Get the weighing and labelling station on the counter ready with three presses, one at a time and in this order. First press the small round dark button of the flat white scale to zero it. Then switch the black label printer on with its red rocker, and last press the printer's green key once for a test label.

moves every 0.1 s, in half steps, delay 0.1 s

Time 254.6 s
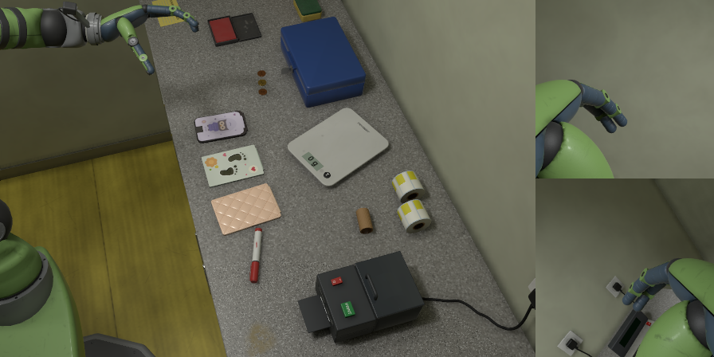C556 R476704296566535566571501429118t515472641i523610644m506610644e327673268 L445707471581520445443511419118t515527641i523390644m506390644e326661420

hold
Lt508495502i500496499m500499500
Lt539471504i501482494m500490500
Lt569432490i502470487m499465495
Lt564398465i503456473m498457490
Lt519386445m498453478
Lt480414453i502482484m499472482
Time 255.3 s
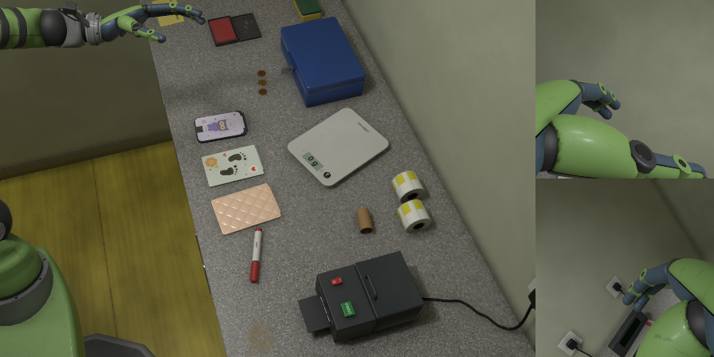C556 R476704296566535566571501429118t515472641i523610644m506610644e327673268 L445707471581520445443511419067t595425611i526344620m505343633e326661420

Lt477459477i501495494m500488490
Lt486489496i498504504m500501500
Lt496510509i491533525m499529517
Lt489527515i488577536m499596518
Lt475544512i491597525m502627471
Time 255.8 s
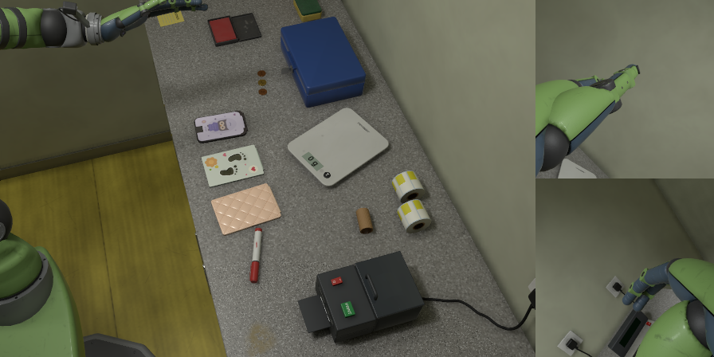C556 R476704296566535566571501429118t515472641i523610644m506610644e327673268 L445707471581520445443511419019t569388593i521359632m504349635e326661420

Lt460555499i497583504m503596443
Lt464544491i500544495m503540447
Lt478524492m501506480
Lt492510495i500505498m500501496
Lt497505498i500504498m500501497
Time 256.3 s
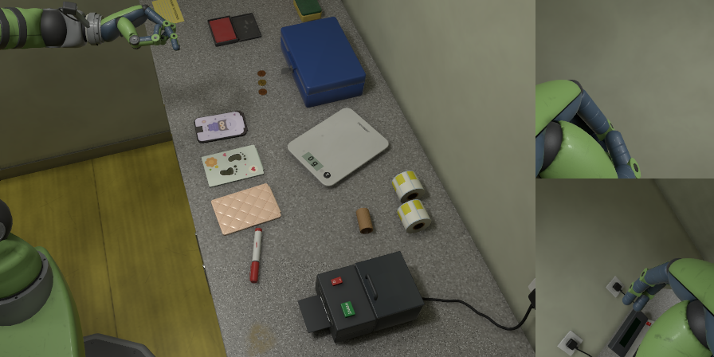C556 R476704296566535566571501429118t515472641i523610644m506610644e327673268 L445707471581520445443511419000t524449593i515455646m506466588e326661420

L517508496506500502500t498503498m500501497
L544524490515502507500m500501497
L576542485527504513500m500501497
R501500498 L601558479537504517500m500500497
L615570476543504518500
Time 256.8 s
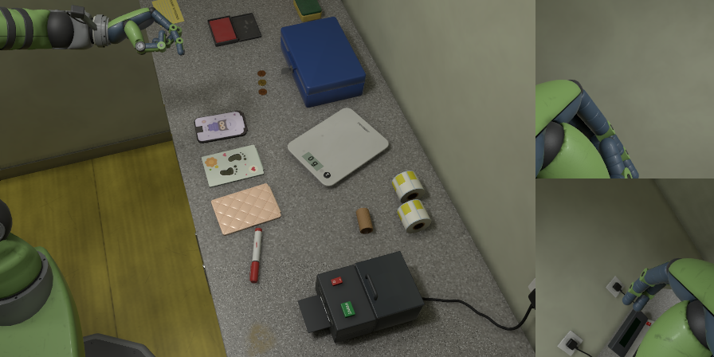C556 R476704296566535566571501429118t515472641i523610644m506610644e327673268 L452711470580528446441516421000t522452591i515459644m506467583e330662425

L620576475545504519500m500500498
L620578475545504519500
L619580474545504519500m500500499
L619582474545504519500
L616586475546504520500
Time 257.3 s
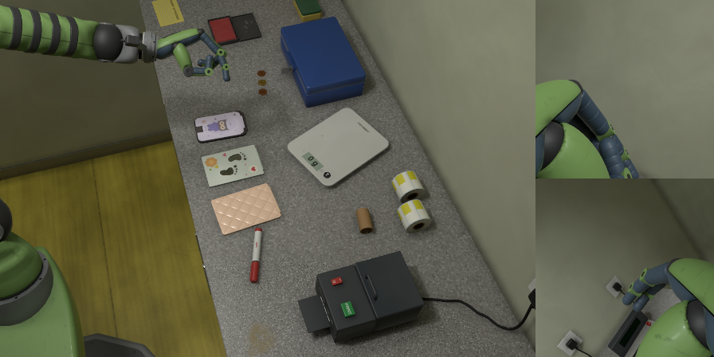C556 R476704296566535566571501429118t515472641i523610644m506610644e327673268 L477729466572555458435532431000t522452591i515459644m506467581e345665437

L615588476546504520500
L612592477546504520500
L609596475546504520500
L605600477547506519500
L598600480546504517500
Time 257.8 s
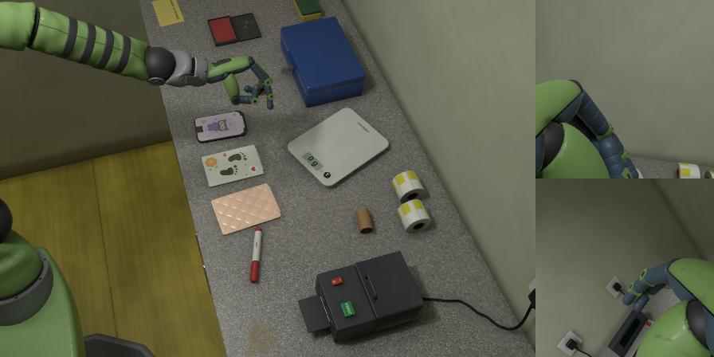C556 R477704296566536566571501429118t515472641i523610644m506610644e327673268 L499749462562575475428541444000t522452591i515459644m506467581e367671445

L589600483543504518500
L582600486543504518500e637528443
L577608487543504518500e648532414
L574612488544504516500e655540388
L564610489541504517500e649548375
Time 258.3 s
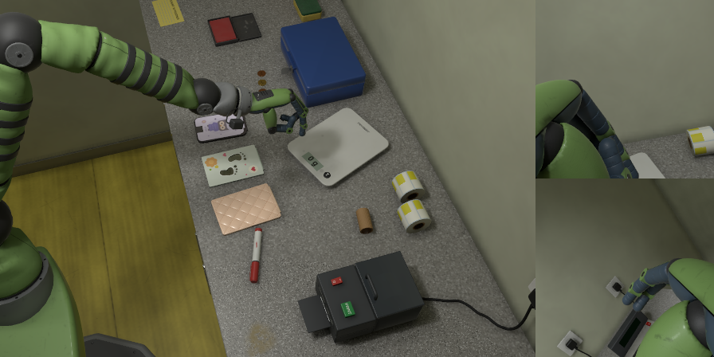C556 R477704296566536566571501429118t515472641i523610644m506610644e327673268 L516771461551586496420545459000t522452591i515459644m506467581e395677434

L552600493538504515500e631554377
L535582497533502512500e604552393
L522564500525502509500e577546416
L512536500
hold
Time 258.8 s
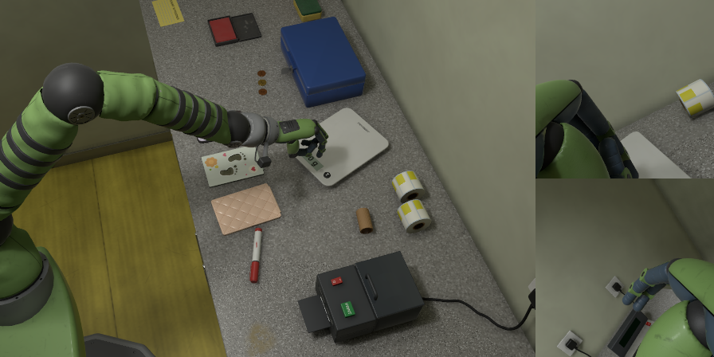C556 R477704295566536566571501429118t515472641i523610644m506610644e327673268 L523787461544589513416545470000t522452591i515459644m506467581e415686415

L500504500
hold
hold
hold
hold
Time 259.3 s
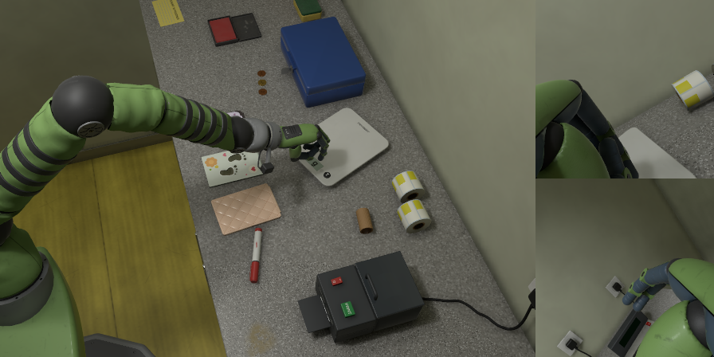C556 R477704295566536566571501429118t515472641i523610644m506610644e327673268 L523789461543589514416545471000t522452591i515459644m506467581e416687414

hold
L496496500
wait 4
L498500499
L500504496
L503508495
L504510493e515510481
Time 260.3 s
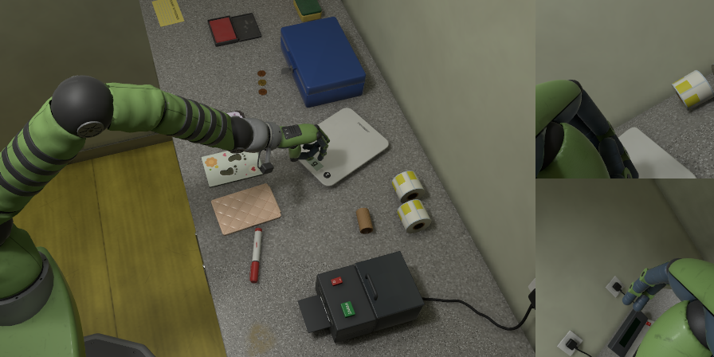C556 R477704296566536566571501429118t515472641i523610644m506610644e327673268 L523789461543589514416545471000t522452591i515459644m506467581e417687414

L504510493e516512479
L504510491
L504510491503500499500
L503510492
L504510493
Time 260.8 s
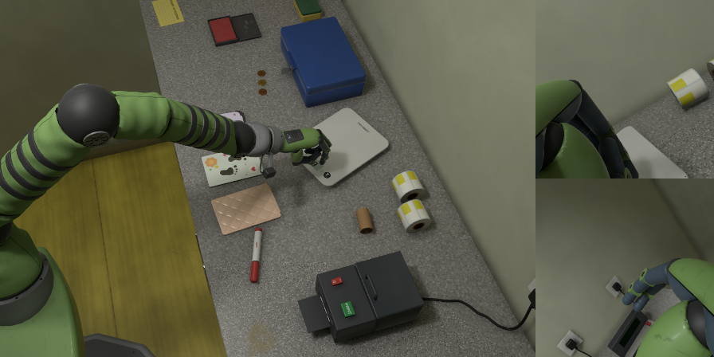C556 R477704295566536566571501429118t515472641i523610644m506610644e327673268 L525791460543589515416546471000t522452591i515459644m506467581e419689410

L504510493e514512483
L505512492e515514481
L504512491e514514478
L503510492e513514480
L503510492e513512480
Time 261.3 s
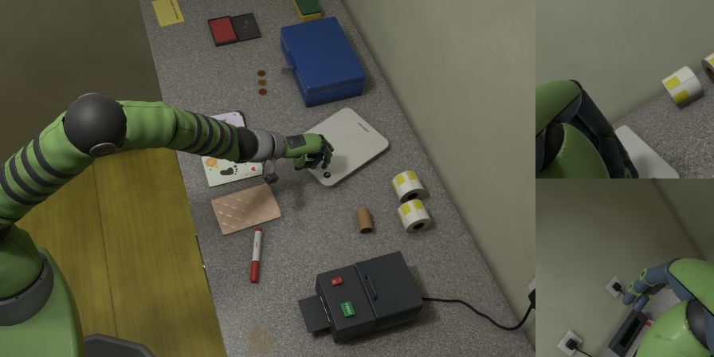C556 R477704295566536566571501429118t515472641i523610644m506610644e327673268 L526794458543589515416546472000t522452591i515459644m506467581e422692407

L503510492e514512483
L503512495e512512484
L501512498e512514489
L498514499e511514490
L498512499e510512492
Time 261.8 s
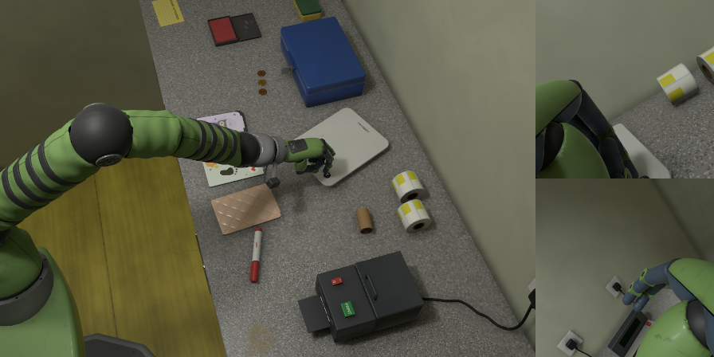C556 R477704295566536566571501429118t515472641i523610644m506610644e327673268 L527797457543589515416546472000t522452591i515459644m506467581e424694404

L498514499e510512492
L497514501e510512492
L497514501e510514492
L497514501e510514492
L497498501
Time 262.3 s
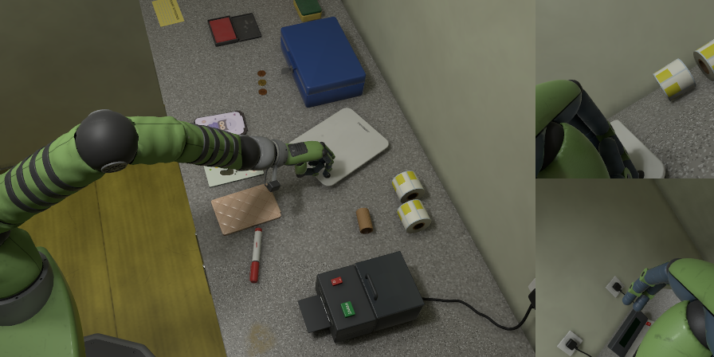C556 R477704295566535566571501429118t515472641i523610644m506610644e327673268 L527799457544589515416546472000t522452591i515459643m506467581e426696402

hold
hold
hold
hold
Li500500501
hold
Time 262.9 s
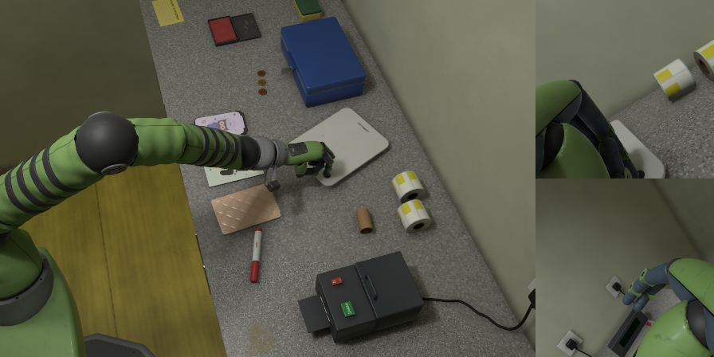C556 R477704295566536566571501429118t515472641i523610644m506610644e327673268 L527798457543589515416546472000t522452591i515459644m506467581e426696402

L497490501
L497474501e492490490
L497470501e491488487
L498474499e494490487
hold
hold
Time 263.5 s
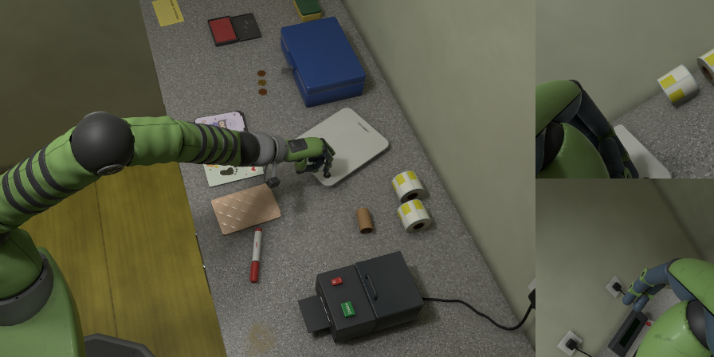C556 R477704295566535566571501429118t515472641i523610644m506610644e327673268 L527795457543589515416546472000t522452591i515458645m506467581e425695400

hold
hold
L498472485500504500500e488488485
L498444466500508500500e477474469
L499418438500514500500e460456458
L500406419500516500500e449444465
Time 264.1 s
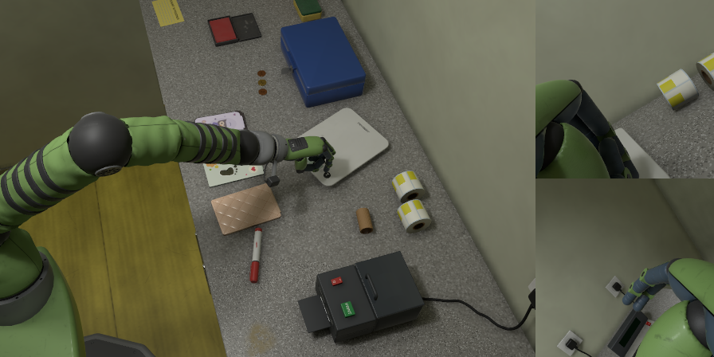C556 R477704295566536566571501429118t515472641i523610644m506610644e327673268 L527789453544589514415546474000t522452591i515458645m506467581e422691396

L500408400500518500500e442440472
L500416388499518502500e440442476
L499428379499520502500e442450475
L499440371499520502500e449458472
L500450367500520500500e454468468
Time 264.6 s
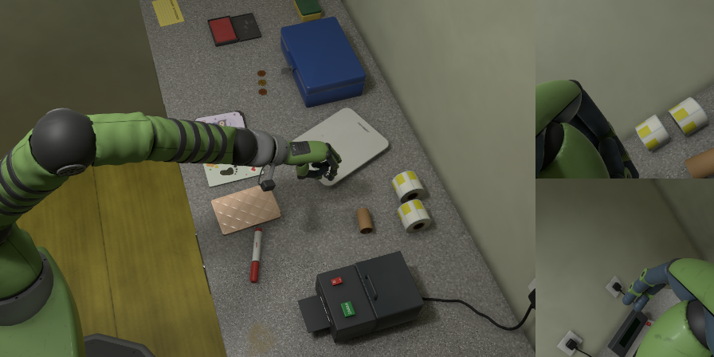C556 R477704295566536566571501429118t515472641i523610644m506610644e327673268 L528773431544589508412545485000t522452591i515458645m506467581e411681390

L501458365500520500500
L500470362500520500500
L500482360499520502500
L500496360499520502500e486502436
L500510362499518502500e493510429
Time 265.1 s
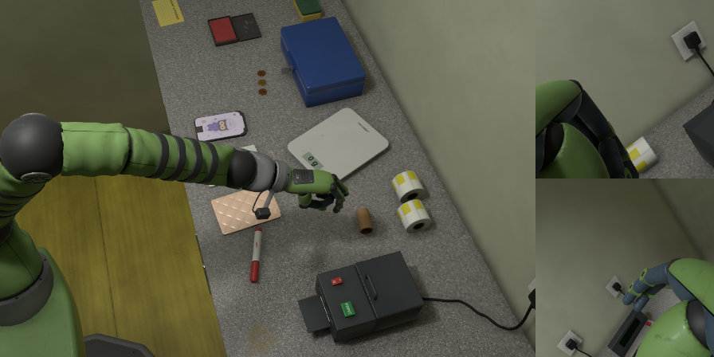C556 R477704295566536566571501429118t515472641i523610644m506610644e327673268 L528767406545589502411545496000t522452591i515458645m506467581e405677382

L500524374500518500500e502520430
L501536391500516500500
L500542419498514499500
L499540442498510499500
L497530467
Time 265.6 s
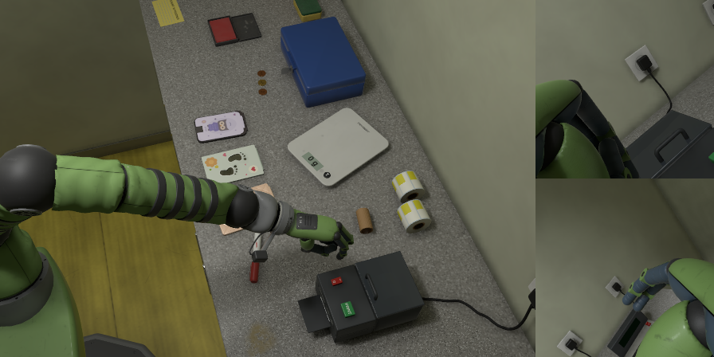C556 R477704295566535566571501429118t515472641i523610644m506610644e327673268 L529773384545590497411545506000t522452591i515458645m506467581e406682370

hold
hold
hold
hold
L499500502
L500504500
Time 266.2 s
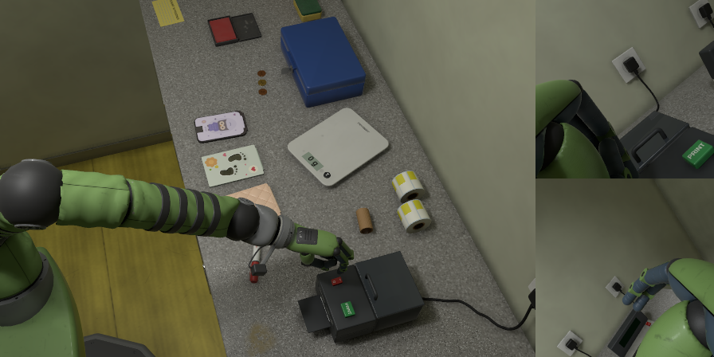C556 R477704295566535566571501429118t515472641i523610644m506610644e327673268 L529776381545589496411545507000t522452591i515458645m506467581e407683368

L499510497500502500500
L499512497
L499514497
L499514497
L498514499
